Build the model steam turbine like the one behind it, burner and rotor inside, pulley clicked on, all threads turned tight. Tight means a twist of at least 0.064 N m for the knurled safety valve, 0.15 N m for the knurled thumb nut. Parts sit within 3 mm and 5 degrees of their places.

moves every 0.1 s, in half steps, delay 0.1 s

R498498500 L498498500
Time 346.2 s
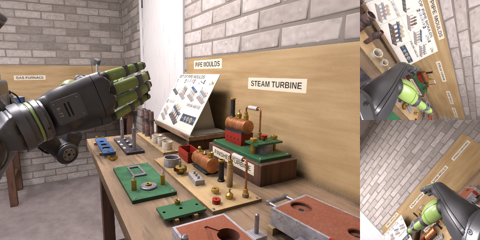C511 R468506366519483597593472477096t515488623i521606624m504606625r487607622l472604602e407592324 L456515513579489440441460430096t515512623i521394624m504394625r487393622l472396602e379583511

R498494500 L498494500
R498482502e500484500 L500482500e500484500
R500464502e500466502 L500466502e500466500
R500452502e502454498 L498452502e500454500
R498444500e507450493 L498446502e505450505
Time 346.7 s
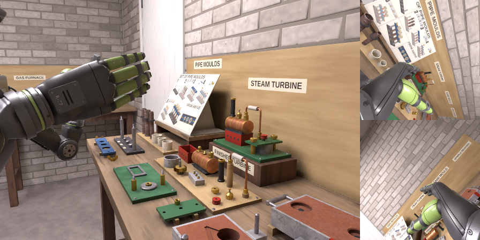C511 R468500366519483597593472477096t515488623i521606624m504606625r487607622l472604602e407588323 L456510513579489440441460430096t515512623i521394624m504394625r487393622l472396602e379579511

R498450500e505454495 L498450500e504454502
R498456500e500458498 L498456500e500458500
R498458502e500460502 L498458500e500460500
R498458502e500460502 L498460500e498460500
R498458502e498460502 L498460502e498460500
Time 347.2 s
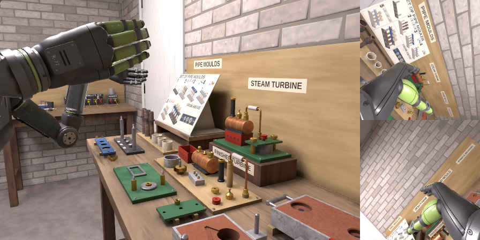C511 R468488366519483597593472477096t515488623i521606624m504606625r487607622l472604602e408575322 L456497512579489440441460430096t515512623i521394624m504394625r487393622l472396602e380566512

R498464500e493464505 L498464502e496464496
R498476500e489474511 L498474500e493474493
L498490500
hold
hold
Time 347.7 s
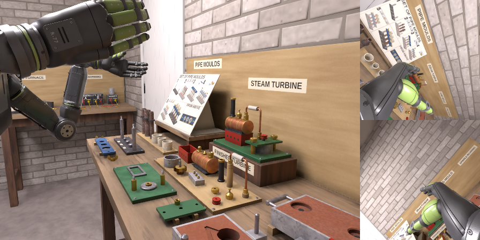C511 R469482366519483597593472477096t515488623i521606624m504606625r487607622l472604602e407568324 L456491513579489440441460430096t515512623i521394624m504394625r487393622l472396602e379558511

hold
hold
hold
R496492504504496500500
R493486505512490501500
R493478509524482505500e508500503
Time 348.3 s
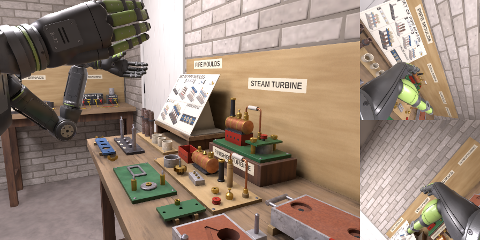C511 R468481367518482597594473478096t515488623i521606624m504606625r487607622l472604602e407568324 L456491513579489440441460430096t515512623i521394624m504394625r487393622l472396602e379558511

R491468511533472510500e510498503
R489460509543462513500e513498506
R489454507552454518500e517500510
R494450499561446525500e521502511
R501446490569438530500e525500513
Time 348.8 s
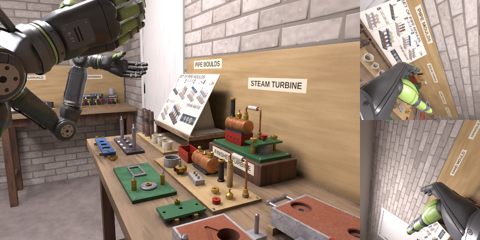C511 R465471369493450587599487500096t515488623i521606624m504606625r487607622l472604602e411568325 L456491513579489440441460430096t515512623i521394624m504394625r487393622l472396602e379558511

R514448482576430537500e527500513
R531456474579422544500e528498515
R554468470582416552500e530498518
R576484473585410560500e532496518
R599506483589404567500e532494518
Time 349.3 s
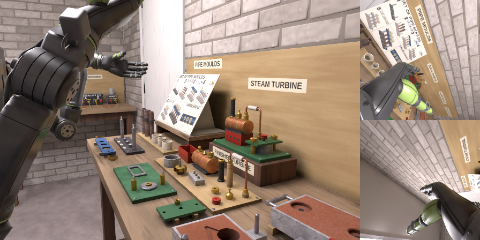C511 R472457360484403519578500563096t515488623i521606624m504606625r487607622l472604602e418567330 L456491513579489440441460430096t515512623i521394624m504394625r487393622l472396602e379558511

R619530500588402573500
R632554526587402579500
R635580554586402587500
R627606586584406592500
R609626614581414596500
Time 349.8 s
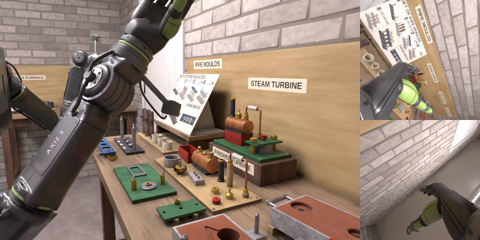C511 R509469362565433463510460591096t515488623i521606624m504606625r487607622l472604602e428565335 L456491513579489440441460430096t515512623i521394624m504394625r487393622l472396602e379558511

R585640635577420602500e532486516
R552642641568430603500e532480506
R523636630563442600500e527482507
R498626619559454598500e525484509
R485620609553466599500e527484513
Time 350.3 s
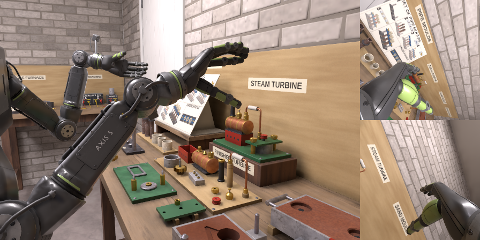C511 R531510399594531513520416550096t515488623i521606624m504606625r487607622l472604602e436562340 L456491513579489440441460430096t515512623i521394624m504394625r487393622l472396602e379558511

R484618599545478600500e531484526
R481610588537486599500e532484534
R473594577529492592500e532484536
R464576566522496583500e528484534
R461560556514500572500e525484531
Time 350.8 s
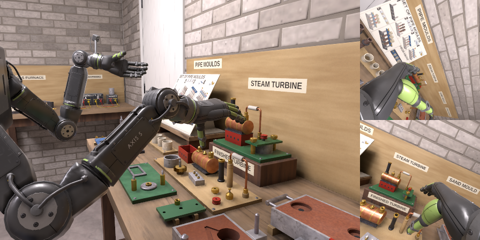C511 R525543427532579552580448529096t515488623i521606624m504606625r487607622l472604602e444558348 L456491513579489440441460430096t515512623i521394624m504394625r487393622l472396602e379558511

R463546544509500561500e521484527
R466534532504500549500e516488522
R473522521502502536500e512490516
R480514514501502524500e509492511
R489506507501500512500
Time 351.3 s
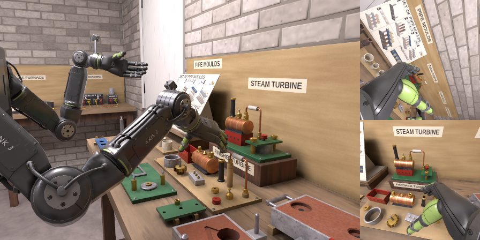C511 R513556439486579559596497527096t515488623i521606624m504606625r487607622l472604602e449554354 L456491513579489440441460430096t515512623i521394624m504394625r487393622l472396602e379558511

hold
hold
hold
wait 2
R498494498
hold
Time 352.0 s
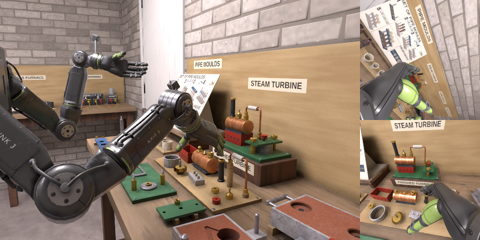C511 R513557440483579559596500527096t515488623i521606624m504606625r487607622l472604602e449554355 L456491513579489440441460430096t515512623i521394624m504394625r487393622l472396602e379558511

hold
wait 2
Ri499500500m500490500r500497501
Ri497500500m500466493r500476499l501488505
Ri495500500m501445471r501442481l505457504
Ri495500500m502451457r502440455l507437480
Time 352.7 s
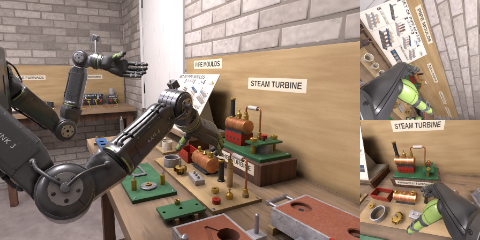C511 R513557440483579559596500527091t515488623i519606624m504582622r487590622l473597606e449554355 L456491513579489440441460430096t515512623i521394624m504394625r487393622l472396602e379558511

Rm502474462r502463451l505450456
Rm501492480r501489468l503478458
Rm500498493r501499489l501498478
Rm500500495l500502493
Rm500500496r501500498l500501496
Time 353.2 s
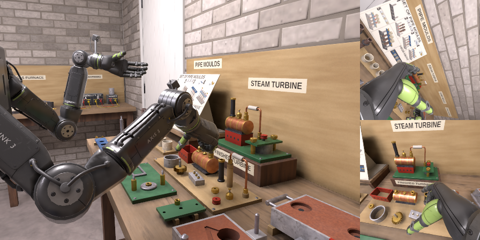C511 R513557440483579559596500527071t515488623i515605624m506543578r490539571l479538563e449554355 L456491513579489440441460430096t515512623i521394624m504394625r487393622l472396602e379558511

R498500500t500504501i500492501r500501495l500501497 L496500498t500496501i500504501m500505500r500505500l500503502
R496510504t500512502i500483502 L491514491508502503500t500489501i500512501m500512500r500512500l500509505
R495526507500500498500t500512501i500484501 L484532484515506508500i500514501m500512500r500512500
R497540506t500513500i500487500 L482544482523508513500t500488500i500511500m500511500r500511500l501509504
R498548504502500498500t500510500i500488500 L482546482526508515500t500485501i500506501m500504500
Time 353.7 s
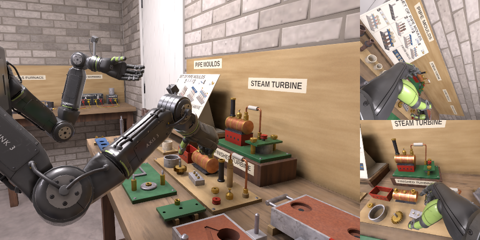C511 R512561441484579559596499527051t515499625i515589625m506543575r490540566l479539560e448555355 L454496511578497437440463429080t515501624i521408626m504406625r488405622l472404607e376560511

R498546500t500511500i500487500 L486546482530510516500t500496500i500502500m500503500r500503500l500502501
R498538498t500512500i500495500 L488544484532510516500t501484500i500508500m500505500r500501500l500501501
R498524498t500510500i500495500 L488540484532510518500t500504499i500499499m500502500
R498514500t500502500i500495500 L490540485530510518500
Rt501520496i503474494m500500497r500500498l500500498 L489540487530510516500
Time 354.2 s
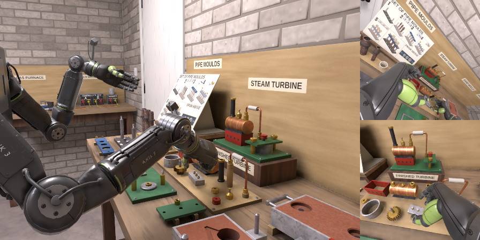C511 R512571441484579560596499527029t515516625i515576625m506543575r490540566l479539560e444559354 L450510506570527434439475425062t515490625i521413626m504412625r488410622l472408608e367560516

R498502500t500503500i500499500m500500499r500500501l501500500 L489538487532510516500
Ri499506501r500500501 L489538487532510516500
Rm500500502r500500501l500500501 L490540485532510516500
Rm500500501 L490542485531510514500
L490542485531510514500
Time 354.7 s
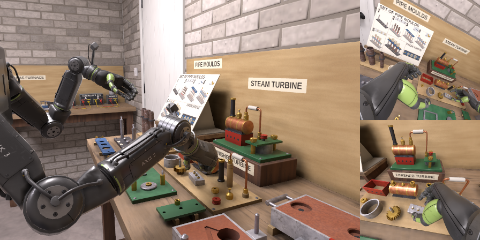C511 R512572441484579560596499527024t515519625i515573626m506543574r490540566l479539560e444559355 L447523503558556440434489426070t515496624i521410625m504411625r488410622l472408608e361557521

L490542485529508513500
L490542483525508513500
L490542483521506511500
L488540484517506508500
L491524489512504503500
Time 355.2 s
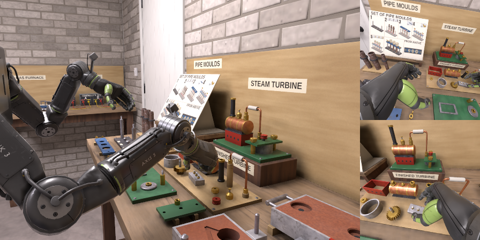C511 R512572441484579560596499527025t515519625i515574626m506543574r490540566l479539560e444559355 L444536500546575452430498429070t515496624i521410625m504411625r488410622l472408608e356557523

hold
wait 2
L498498500
R498504498
R498514500
R496524500500502498500
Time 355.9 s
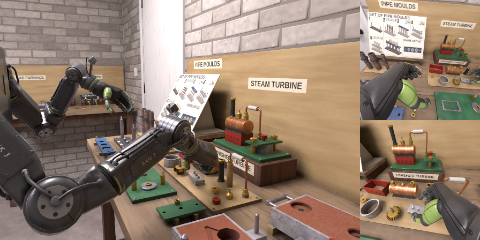C511 R512572441484579560596499527025t515519625i515574626m506543574r490540566l479539560e444560355 L444538499545577454429500430070t515496624i521410625m504411625r488410622l472408608e354557523

R496530500
R498526500
R498520498
R498514498
hold
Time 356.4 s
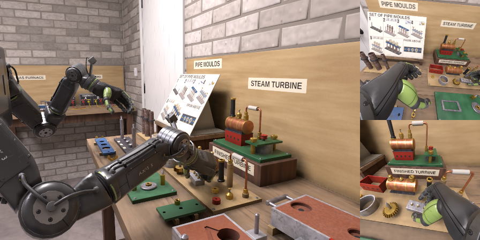C511 R512579441486579560597498526025t515519625i515574626m506543574r490540566l479539560e441562355 L444538499545577454429500430070t515496624i521410625m504411625r488410622l472408608e354557523

hold
Rt500507500i500495500
Ri500494500
Rt500507500i500494500
Rt500505500i500494500
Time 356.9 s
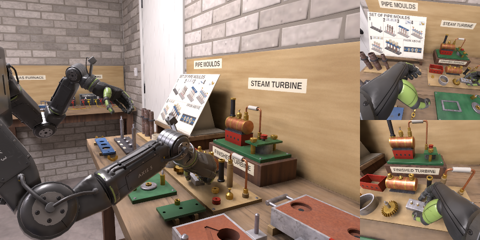C511 R512580441486579560597498526018t515524625i515570626m506543574r490540566l479539560e441562355 L444538499545577454429500430070t515496624i521410625m504411625r488410622l472408608e354557523

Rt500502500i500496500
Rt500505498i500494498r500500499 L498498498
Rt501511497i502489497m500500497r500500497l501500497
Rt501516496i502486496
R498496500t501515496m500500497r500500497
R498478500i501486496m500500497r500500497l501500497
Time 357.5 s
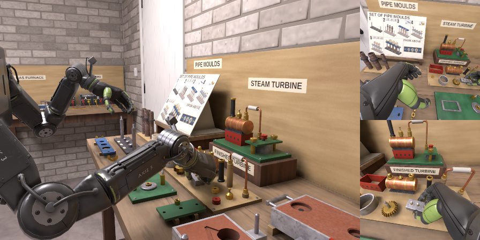C511 R512580441486579560597498526013t515527624i516567625m506543572r490540564l479539557e441562355 L444538499545577454429500430070t515496624i521410625m504411625r488410622l472408608e354557523

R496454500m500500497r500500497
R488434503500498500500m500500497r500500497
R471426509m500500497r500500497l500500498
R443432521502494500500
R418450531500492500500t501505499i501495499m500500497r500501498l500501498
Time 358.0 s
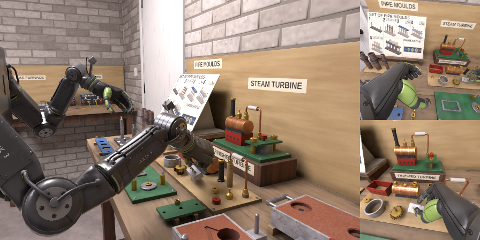C511 R508566443485579560596498527000t516539621i517555622m506543567r491540559l479539554e443560355 L444538499545577454429500430070t515496624i521410625m504411625r488410622l472408608e354557523

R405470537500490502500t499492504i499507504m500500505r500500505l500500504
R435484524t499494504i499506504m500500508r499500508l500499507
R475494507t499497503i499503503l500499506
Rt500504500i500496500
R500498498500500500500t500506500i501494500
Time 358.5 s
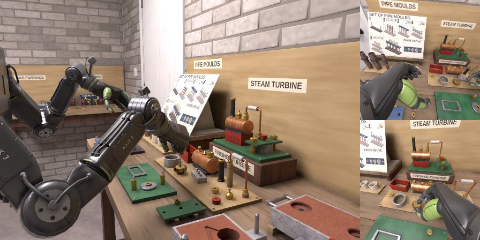C511 R492560449482578559595498532002t515534625i516559626m506543573r490540565l479539559e441562356 L444538499545576454429500430070t515496624i521410625m504411625r488410622l472408608e354557523

R506498497t500492500i499507500
R527502493496502498500t500481500i499518500
R550506490490504497500t500482500
R566508488484506496500
R570512488483508494500
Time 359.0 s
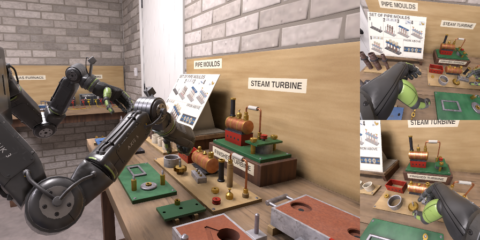C511 R500562448484582556595499530022t515521625i515572626m506543574r490540566l479539560e446558358 L444538499545577454429500430070t515496624i521410625m504411625r488410622l472408608e354557522

R560518489485508494500
R546524489489508495500
R527530493492506497500
R513528495
R502520498498500498500
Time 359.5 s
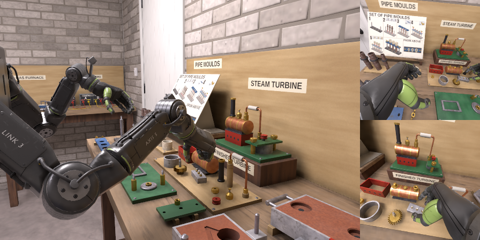C511 R513569445489588547597499524025t515519625i515574626m506543574r490540566l479539560e448556361 L444538499545577454429500430070t515496624i521410625m504411625r488410622l472408608e354557522

R498512498
R498504498
R498502498
hold
hold
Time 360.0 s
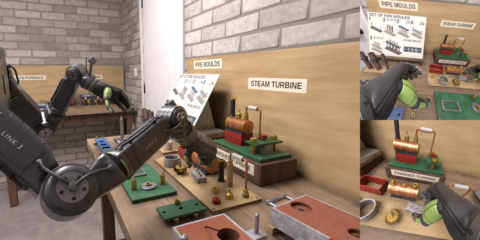C511 R514572445490588546597498525025t515519625i515574626m506543574r490540566l479539560e448557361 L444538499545577454429500430070t515496624i521410625m504411625r488410622l472408608e354557522

hold
R502510496
R505522495
R502528496
R500528498
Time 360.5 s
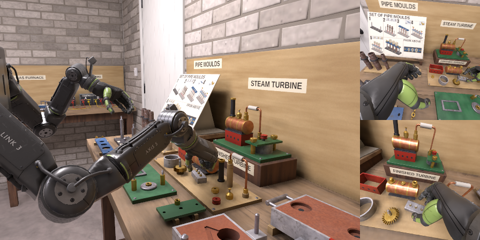C511 R514576445490588546597498525025t515519625i515574626m506543574r490540566l479539560e447558361 L444538499545577454429500430070t515496624i521410625m504411625r488410622l472408608e354557523

R498524498
R498518498
hold
R498500500
Rt500507500i500493500
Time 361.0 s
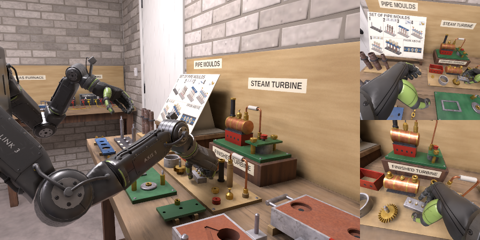C511 R515581445490588546597498525025t515519625i515574626m506543574r490540566l479539560e445559361 L444538499545577454429500430070t515496624i521410625m504411625r488410622l472408608e354557523

hold
R498498498t500507500i500493500
Rt500505500i500493500
Rt500503499i500495499
Rt500508498i501490497m500500499r500500498l500501499
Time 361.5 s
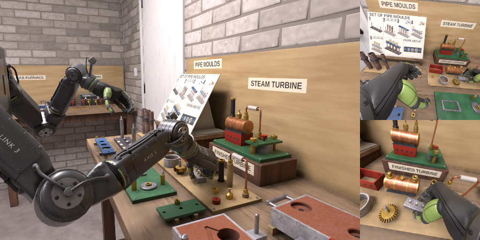C511 R514580445490588546597498525015t515525625i515567626m506543574r490540566l479539560e445559361 L444538499545577454429500430070t515496624i521410625m504411625r488410622l472408608e354557523

Rt501514496i502486495m500500497r500500497l501500497
Rt501516496i502486496
R498494498t501516496i502485496m500500497r500500497l501501497
R498478498m500500497r500500497l501501497
R498456500m500500497
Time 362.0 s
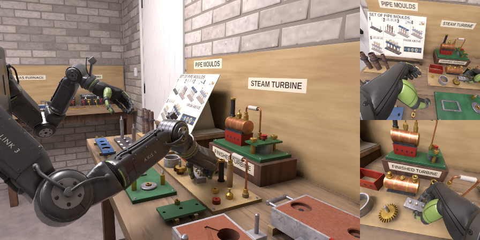C511 R514580444490588546597498525014t515526624i515566626m507544570r490540562l479540556e445559361 L444538499545577454429500430070t515496624i521410625m504411625r488410622l472408608e354557523

R494438501502500500500m500500497r500500497l500500498
R481426504502498500500
R456428511500496500500m500500497r500501497l500500498
R433438518500494500500
R417454524500492500500m500500497r500501498l500501498
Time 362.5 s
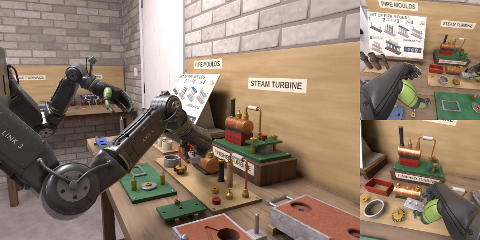C511 R506562447489588547596498527014t515526624i515565626m507544565r490541558l479540553e448556361 L444538499545577454429500430070t515496624i521410625m504411625r488410622l472408608e354557522

R406470525500490502500
R402486527500488502500e488514503
R402498527500488500500m500501499r500501499l500501499
R406510525500490500500
R411520524500492502500
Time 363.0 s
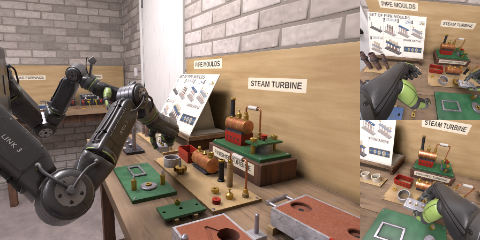C511 R480560455485588545593498536014t515526624i515566626m507544563r490542556l478542551e444561363 L444538499545577454429500430070t515496624i521410625m504411625r488410622l472408608e354557523

R421528521500492500500r500502499
R434536516500492500500
R450542512502494502500
R467544508502496502500
R481542504500496500500
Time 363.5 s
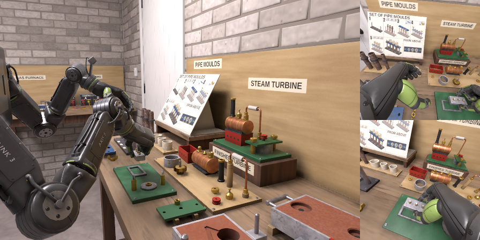C511 R464569459482588544591498541014t515526624i515565626m507545563r490543555l478542551e437567363 L444538499545576454429500430070t515496624i521410625m504411625r488410622l472408608e354557523

R490536499
R496524498
R498512498
R500504498
R498502498
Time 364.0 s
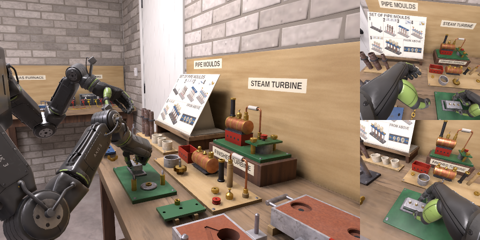C511 R463576460481588544591498542014t515526624i515566626m507545563r490543555l478542551e432569361 L444538499545576454429500430070t515496624i521410625m504411625r488410622l472408608e354557523

hold
hold
hold
R500498498502500500500
R502500500502498502500
R502502500502498502500
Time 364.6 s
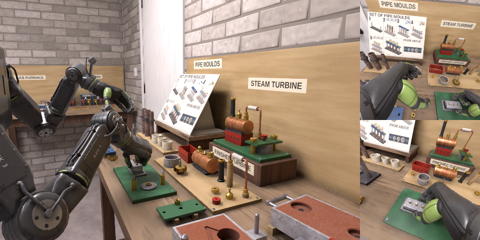C511 R463577460480588544590499543014t515526624i515566626m507545563r490543555l478542551e432570361 L444538499545576454429500430070t515496624i521410625m504411625r488410622l472408608e354557523

R500504500
R500506498
R498506498
R498508498
R498508498
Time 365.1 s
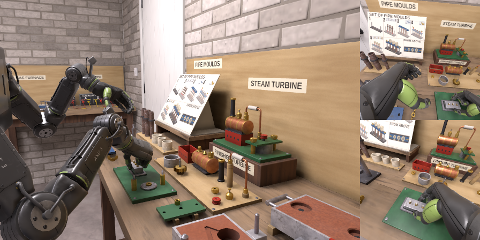C511 R463579460480587545590499543014t515526624i515566626m507545563r490543555l478542551e431570360 L444538499545576454429500430070t515496624i521410625m504411625r488410622l472408608e354557523

R500504498
R498502498
hold
R500498498
hold
